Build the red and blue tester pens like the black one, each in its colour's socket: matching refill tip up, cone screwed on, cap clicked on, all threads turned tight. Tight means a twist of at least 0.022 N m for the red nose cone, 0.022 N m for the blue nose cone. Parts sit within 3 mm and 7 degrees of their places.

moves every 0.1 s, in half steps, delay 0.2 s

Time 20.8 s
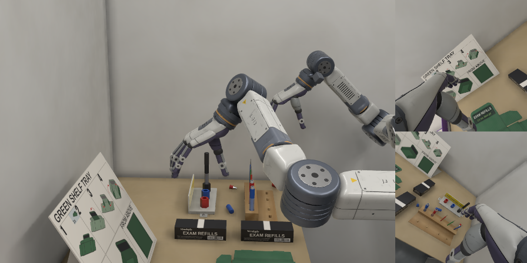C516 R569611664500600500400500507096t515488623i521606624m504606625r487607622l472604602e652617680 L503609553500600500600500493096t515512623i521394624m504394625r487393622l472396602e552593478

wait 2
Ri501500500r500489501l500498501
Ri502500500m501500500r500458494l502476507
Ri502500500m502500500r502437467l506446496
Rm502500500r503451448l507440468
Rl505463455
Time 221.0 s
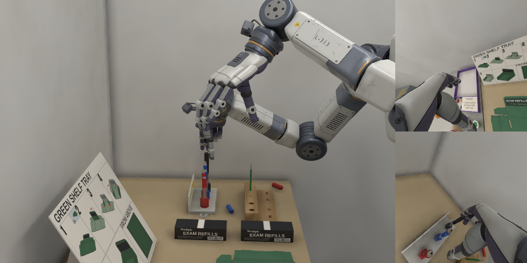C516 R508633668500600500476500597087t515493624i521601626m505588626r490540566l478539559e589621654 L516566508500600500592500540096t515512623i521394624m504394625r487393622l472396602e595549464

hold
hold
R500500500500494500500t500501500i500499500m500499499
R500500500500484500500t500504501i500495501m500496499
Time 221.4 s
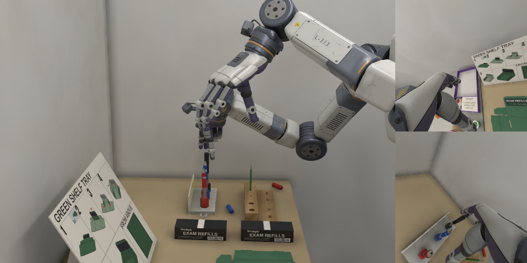C516 R508633668500600500476500597096t515488623i524606624m506606626r490540566l478539559e589621654 L516566508500600500592500540096t515512623i521394624m504394625r487393622l472396602e595549464

R500502500500470500500t500504501
R498502501500456500500t500509502i500496501m500499500
R500502500500446500500t500506500i500495500m500495500
R500502500500440500500t500504501i500498501m500497501
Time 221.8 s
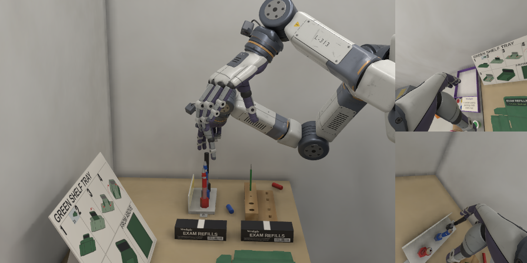C516 R508634668501600500464500593095t515492624i524601625m506602625r490540566l478539559e591621655 L516566508500600500592500540096t515512623i521394624m504394625r487393622l472396602e595549464

R500502500498440501500t500506501i500497501m500495501r500500497l501501498e548488540
R498502501498438501500t500505500i500491500m500490500r500500501l501500500
R498502501500438500500t500508499i500491499m500489499r500500501
R500504500500438500500t500507499i500493499m500489500l500500501
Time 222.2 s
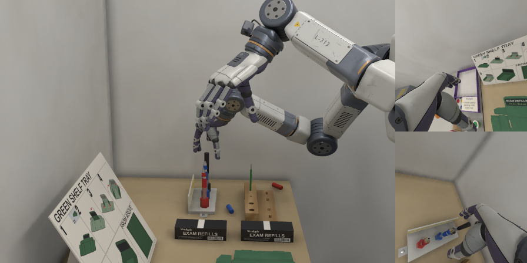C516 R508634668500600500432500573082t515500625i524597627m506597626r490540564l479539558e599620661 L516566508500600500592500540096t515512623i521394624m504394625r487393622l472396602e595549464

R500502500500438500500t500507499i500498499m501495500
R498504501498438501500i500491500m501495500
R498504501498438501500t500504500i500495500m500495500
R498504501500438500500t500505500i500495500m500495500
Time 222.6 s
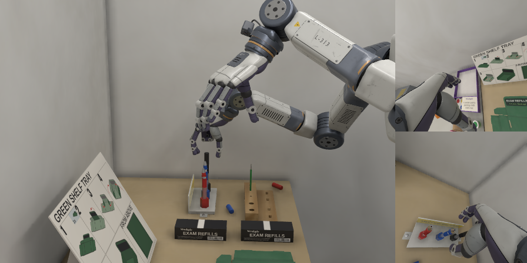C516 R508635668501600501408500540062t515509624i524587625m506585625r490540566l479539559e606616668 L516566508500600500592500540096t515512623i521394624m504394625r487393622l472396602e595549464

R500502500500438500500i500495500m500495500
R500502500500438500500t500504500m500495500
R500502500498440501500t500504500i500495500m500495500
R498502501500438500500t500504500i500495500m500495500
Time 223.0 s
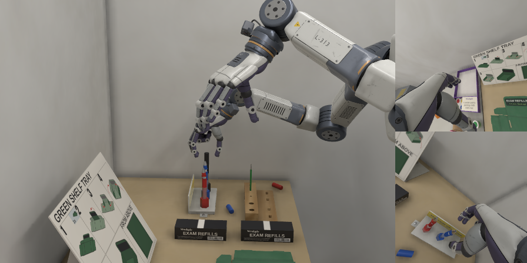C516 R508635668501600500400501501050t515514624i524579625m506579625r490540566l479539559e610612674 L516566508500600500592500540096t515512623i521394624m504394625r487393622l472396602e595549464

R498504501500438500500t500504500i500495500m500495500
R498504501500436500500t500504500i500495500m500495500
R500504500500438500500t500504500i500495500m500495500
R500502500500438500500t500504500i500495500m500496500
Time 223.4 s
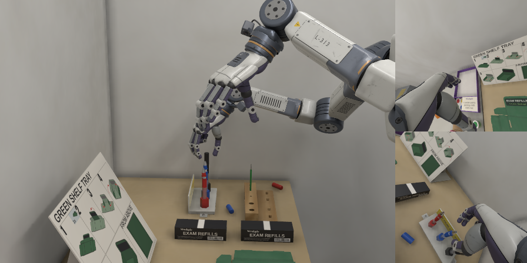C516 R507636668500600501408501462039t515519624i524573625m506572625r490540566l479539559e608606678 L516566508500600500592500540096t515512623i521394624m504394625r487393622l472396602e595549464

R498502501500438500500t500504500i500497500
R498502501500438500500t500504500i500498500m500498500
R498502501500436500500t499504500
R500504500500436500500t500503500i500498500m500498500
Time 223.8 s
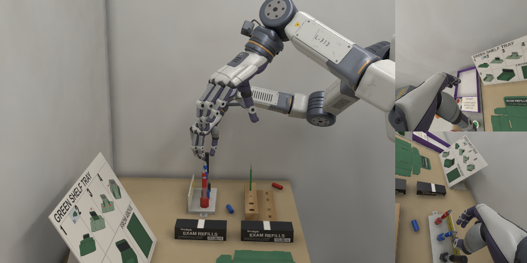C516 R507636668500600500430500429030t516523624i524568625m506568625r490540566l479539559e602601680 L516566508500600500592500540096t515512623i521394624m504394625r487393622l472396602e595549464

R498504501500438500500i500499500m499500500
R498504501499438498500t500501500i500501500m500501500
R498502501499438498500i500501500m500501500
R500502500500438500500
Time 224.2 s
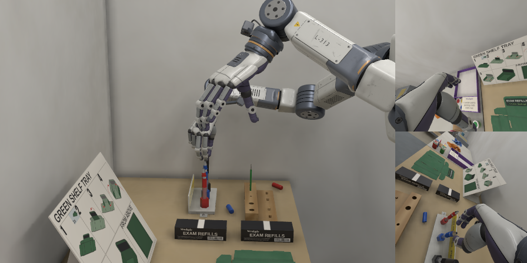C516 R507637668500600500464500407025t515527624i524566625m506567625r490540566l479539559e593596681 L516566508500600500592500540096t515512623i521394624m504394625r487393622l472396602e595549464

R500502500500438500500
R498502501500438500500
R498502501500438500500
R497504499500438500500e443478472
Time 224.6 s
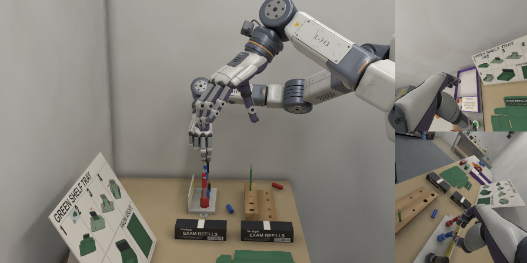C516 R507637668500600500504500400026t515527624i524567626m506567625r490540566l479539559e582590679 L516566508500600500592500540096t515512623i521394624m504394625r487393622l472396602e595549464

R499508498500440500500e448474474
R500514500502444499500e453474476
R500526500500462500500e467488478
R500538500500480500500
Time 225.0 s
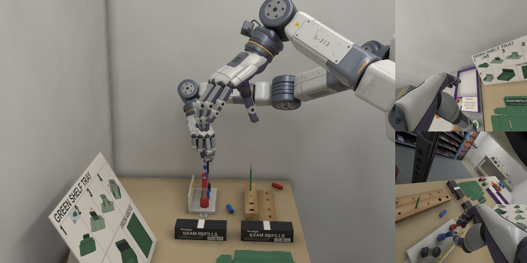C516 R507638668500600500542500409025t515527624i524567626m506567625r490540566l479539559e571586673 L516566508500600500592500540096t515512623i521394624m504394625r487393622l472396602e595549464

R500538500500494500500
R501530502
R500516500
hold
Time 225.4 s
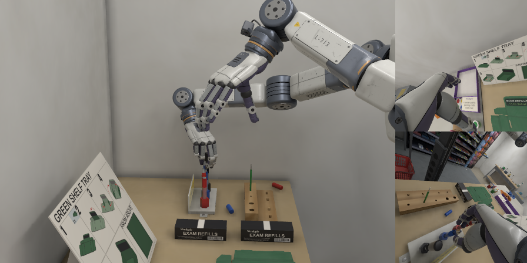C516 R507644668500600500554500416025t515527624i524567626m506567625r490540566l479539559e567586670 L516566508500600500592500540096t515512623i521394624m504394625r487393622l472396602e595549464

hold
R500500500
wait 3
Rt500503500i500498500m500499500
R499498498t500507499i500496499m500497499r500500498l500500498
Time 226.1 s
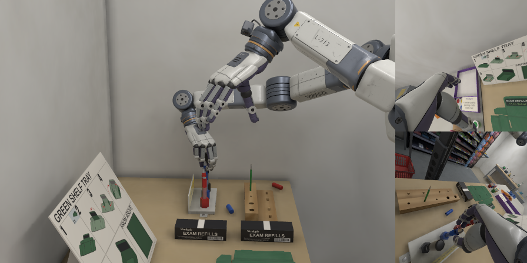C516 R507646668500600500554500416025t515527624i524567626m506567625r490540566l479539559e567586669 L516566508500600500592500540096t515512623i521394624m504394625r487393622l472396602e595549464

Rt500504500i500495500m500495500r500500501l501500500
Rt500503500i500495500r500500501l500500501
Rt500502500i500496500m500496500
Rt500503500i500495500m500495500
Rt500503500i500495500m500495500
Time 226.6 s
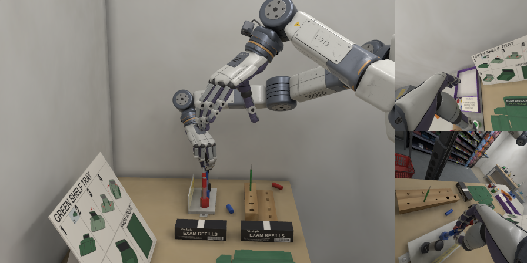C516 R507646668500600500554500416016t515532624i524562625m506563625r490540566l479539559e567586669 L516566508500600500592500540096t515512623i521394624m504394625r487393622l472396602e595549464

Rt500503500i500495500m500495500
Rt500503500i500495500m500495500
Rt500499500i500499500m500495500
Rt500503499i499498499m500499499
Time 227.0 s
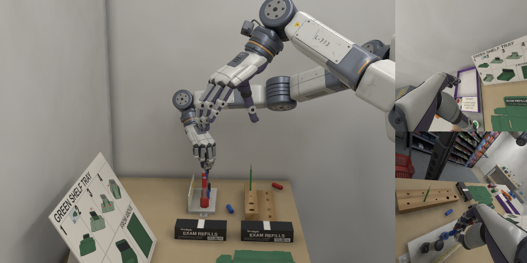C516 R507646668500600500554500416008t515534624i524557626m506557625r490540566l478539560e567586669 L516566508500600500592500540096t515512623i521394624m504394625r487393622l472396602e595549464

Rt500508497i499497498m500499498r500500498l501500498
Rt501510497r500500497
R500500500500504500500i499497499m500498499r500500497l501500497
R500502500500532500500t501507498i499496499m500497499r500500497
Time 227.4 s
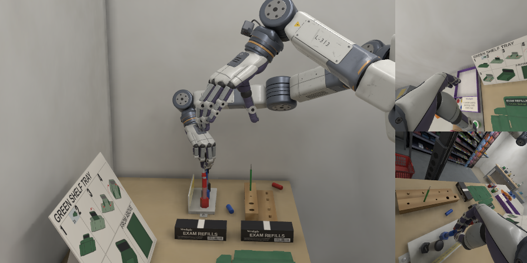C516 R507646668500600500554500416006t515534624i524555625m506556625r490540566l478539559e567586669 L516566508500600500592500540096t515512623i521394624m504394625r487393622l472396602e595549464

R501504502500566500500r500500497l501500497
R503506501500588500500m500496498r500500497e578498563
R503508501500592500500t501508498i499495498r500500497l500500498
R503508497500592500500t501510497i499494498m499495498r500501497l500500498e592502556
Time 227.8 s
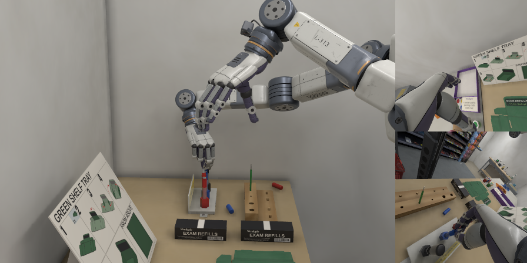C516 R506646668500600500537500407005t515536624i524555625m506556625r490540562l479539556e571587672 L516566507500600500592500540096t515512623i521394624m504394625r487393622l472396602e595549464

R501508497498594501500l500501498e598522542
R502508499499596503500m500496499r500501498l500501498e601528534
R503506501501602502500r500501498
R503506503500608500500
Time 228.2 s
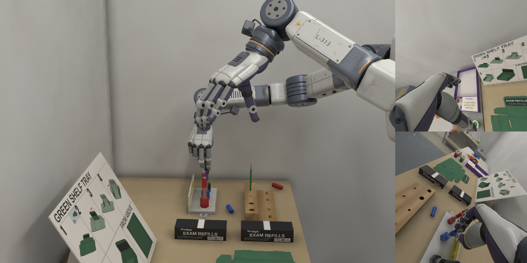C516 R507646668501600501479501402004t515536624i524554625m506555624r490541559l479540553e587587683 L517566508500600500592500540096t515512623i521394624m504394625r487393622l472396602e595549464

R503506503500610500500r500501499l500501499e588522513
R503506501501610502500e576556488
R499506498501610502500e560578466
R497506499501610502500r499501499
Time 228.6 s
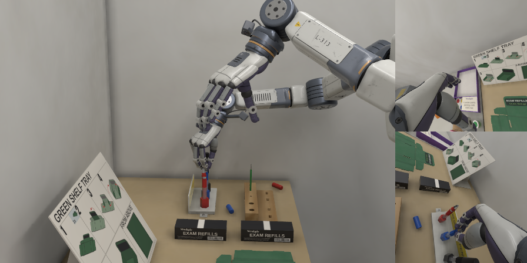C516 R507646668501600500423501437004t515536624i524554625m506555625r490542557l478541552e604591687 L517566508500600500592500540096t515512623i521394624m504394625r487393622l472396602e595549464

R497506499500608500500
R499506498500604500500e496566448
R499506498500596500500t501508498i499496499m500497499
R499504498503566501500t501503499i500499499m500499499
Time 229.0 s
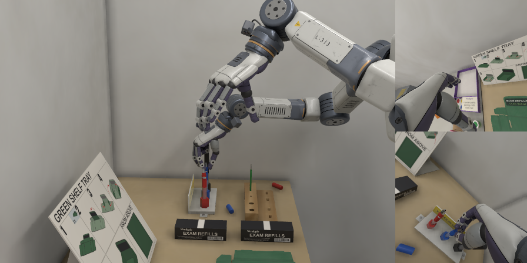C516 R507646668500600500400500501004t515536624i524554625m506555625r490543556l478541551e612603681 L516566507500600500592500540096t515512623i521394624m504394625r487393622l472396602e595549464

R499504498502534499500t500499500i500501500m500501500
Rt500497500i500503500m500503500
Rt500495500i500505500m500505500
Rt500492500i501511500m500510501r500499502l500499503
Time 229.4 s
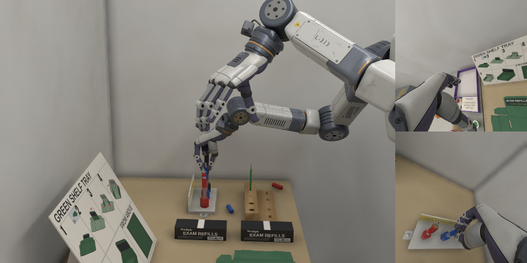C516 R507646668499600500411499545006t515535624i524555625m506556625r490543556l478541551e610612673 L516566507500600500592500540096t515512623i521394624m504394625r487393622l472396602e595549464

Rt500496500i500508500m500511501r500498506
Ri499505500m500505500r500499504l501498504
Rr500500503l501499504
R500500500m500499500r500500502l501499504
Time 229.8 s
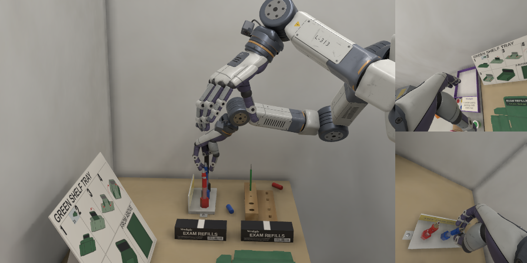C516 R507647668500600500411500546022t515528624i525564625m506565625r490541559l478541553e610612673 L516566508500600500592500540096t515512623i521394624m504394625r487393622l472396602e595549464

Rr500500502l500500504
Rr500500502l500500502
Rr500500502l500500501
Rr500500502
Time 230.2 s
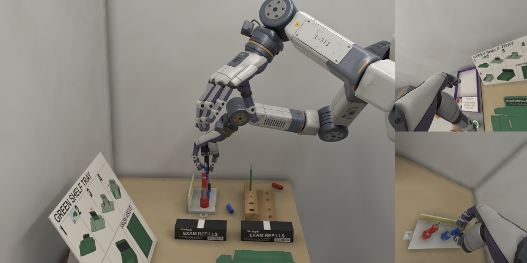C516 R507647668500600500411500546023t515528624i524565625m506566625r490541563l478539559e610612673 L516566508500600500592500540096t515512623i521394624m504394625r487393622l472396602e595549464

R500500500500484500500t500502500r500499502
R500498500500454500500t501506499i500497500m500498500r500499500l501500499
R501496502500422500500t500501500i500499500m500499500r500500501l501500500
R501496504500402500500t500504499i500498499m500498499r500500499l501500499
R501498504500392500500t500497501i500501500m500500501r500500501l500500501
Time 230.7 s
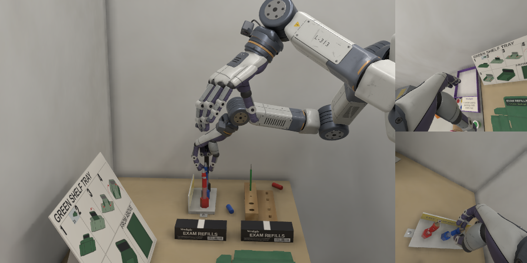C516 R507647667500600500407500536020t515530624i524565625m506566625r490540565l478539559e611610675 L516566507500600500592500540096t515512623i521394624m504394625r487393622l472396602e595549464

R499498503500392500500m500500501e477440538
R499498503498392501500t500497501i500501501
R498500501497388499500
R498500501498384501500
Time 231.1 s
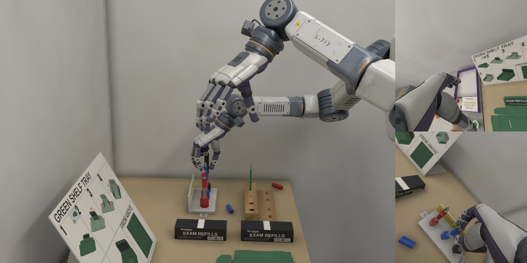C516 R507647668501600501404501471019t515530624i524564625m506565625r490540566l479539559e611598685 L516566508500600500592500540096t515512623i521394624m504394625r487393622l472396602e595549464

R496498501498386501500
R498498501498392501500
R498498501500396500500
R498500501500398500500
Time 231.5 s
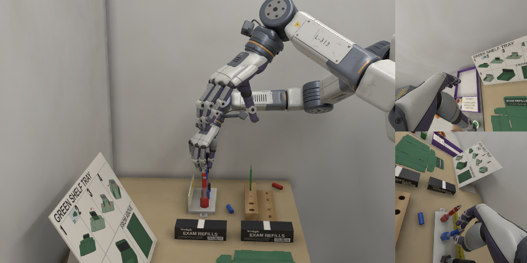C516 R507647668500600500447500415020t515529624i524565626m506565626r490540566l478539560e597592685 L516566508500600500592500540096t515512623i521394624m504394625r487393622l472396602e595549464

R499498503500398500500
R498498501500402500500
R497498499502410499500t500505500i500494500m500494500
R499498496502440499500
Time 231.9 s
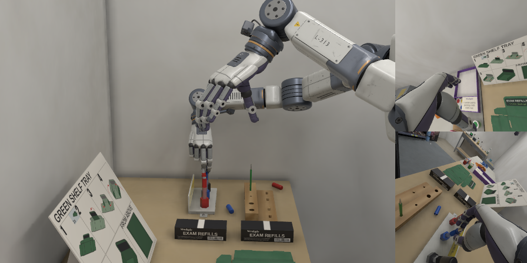C516 R507647668500600500511500401020t515529624i524565626m506565626r490540566l478539560e578589677 L516566508500600500592500540096t515512623i521394624m504394625r487393622l472396602e595549464

R499500498502472499500t500505500i500494500m500494500
Rt500505500i500494500m500494500
Rt500505500i500494500m500494500
R500500500500500500500t500500499i500498499m500494499
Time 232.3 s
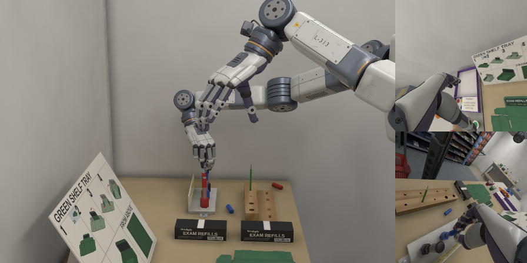C516 R507646668500600500551500414010t515534625i524559626m506559626r490540566l478539560e567587669 L516566507500600500592500540096t515512623i521394624m504394625r487393622l472396602e595549464

Rt500505498i499497498m500498498
Rt501510497i499496498m499497498r500500498l501500498
R500500500500506500500t501512497r500500497
R500500500500534500500t501510497r500500497l501500497
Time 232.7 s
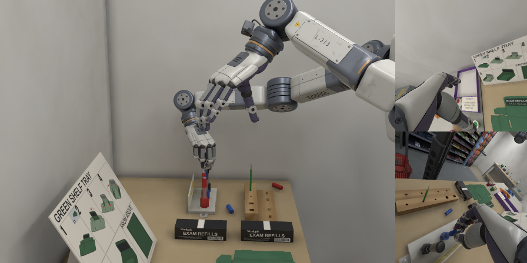C516 R507646668500600500551500414007t515534625i524556625m507554626r490540566l478539560e567587669 L516566508500600500592500540096t515512623i521394624m504394625r487393622l472396602e595549464

R501502502500566500500i499495499m500496498r500500497
R503502503500588500500t501508498r500500497l501500497e582502562
R503502501500594500500t501509498i498494498r500500497
R502502499500596500500t501511496i498493497m500495497r500500497l500500498e599500558
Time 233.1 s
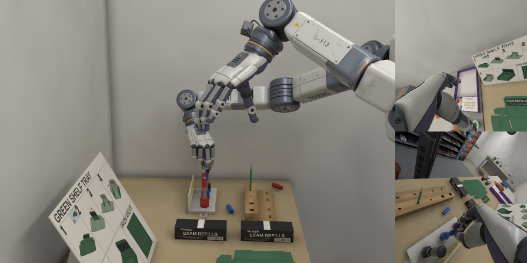C516 R506646668500600500534500406004t515537624i524556626m506555626r490540563l479539557e572588672 L516566507500600500592500540096t515512623i521394624m504394625r487393622l472396602e595549464

R501502497501598502500t501512496r500501497l500500498
R502502499501602502500l500501498
R502500499501604502500r500501498
R502500499499606503500
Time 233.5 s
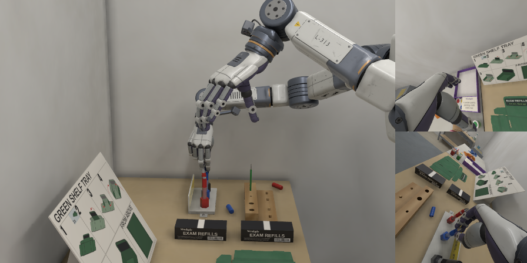C516 R507646668501600501473501404004t515536624i524556625m506555625r490540559l479539554e589588683 L516566508500600500592500540096t515512623i521394624m504394625r487393622l472396602e595549464

R502500499499606503500r500501499l500501499e582532505
R501500497499606503500e569566480
R499500498501608502500e552582462
R499500498501610502500r499501499l500501499
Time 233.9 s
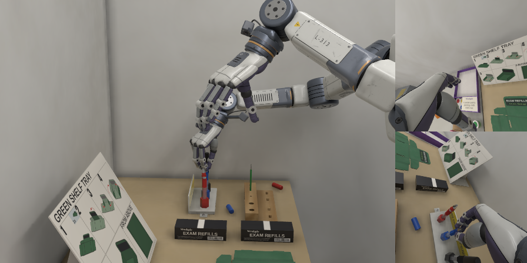C516 R507646668501600500419501441004t515536624i524556625m506555625r490541557l479540552e605590688 L516566508500600500592500540096t515512623i521394624m504394625r487393622l472396602e595549464

R499500498501612502500
R499500498501618502500
R497500499502624499500
R497500499502628499500
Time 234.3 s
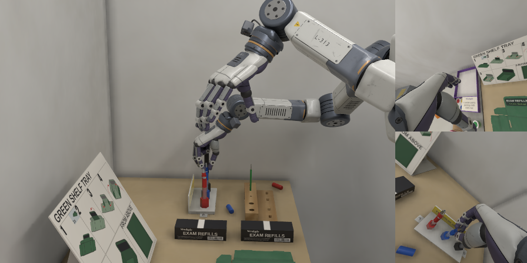C516 R507647668500600500400500507005t515536624i524556625m506556625r490542556l478542551e613604681 L516566508500600500592500540096t515512623i521394624m504394625r487393622l472396602e595549464

R497500497502628499500
R497500497502630499500
R497498497502630499500
R499498496502610499500
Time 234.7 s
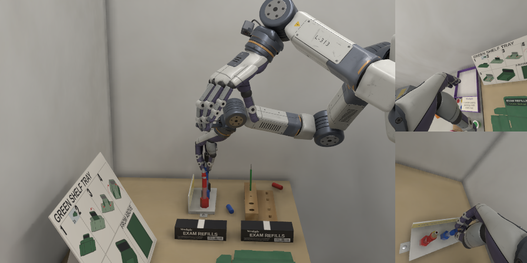C516 R507647668500600499435500576004t515536624i524556625m506556625r490542556l478542551e603616667 L516566508500600500592500540096t515512623i521394624m504394625r487393622l472396602e595549464

R499498496502584499500
R498498501502566499500e440510422
R498498501500558500500e440520386
R500500500500562500500t503512497r500501500e432514357
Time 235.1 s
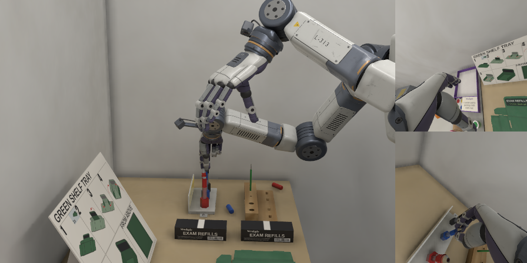C516 R507647668499600500501500600004t514536624i524556625m506556625r490542556l478542551e587621652 L516566508500600500592500540096t515512623i521394624m504394625r487393622l472396602e595549464

R499500498500582500500e407484340
R499502498501602497500e385444352
R499502496499608498500e380414386
R499502496501596497500t501509497i499494498m500496498e397406433
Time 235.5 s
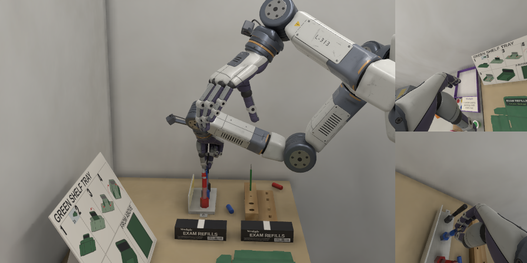C516 R507646668499600500542501591004t515537625i524556626m506556625r490543556l478542551e574622628 L516566508500600500592500540096t515512623i521394624m504394625r487393622l472396602e595549464

R499500496501562497500t500503499i499498499m500499499
Rt500499500i500501500m500501500
R502500499500506500500t500497500i500503500m500503500
Rt500495500i500505500m500505500
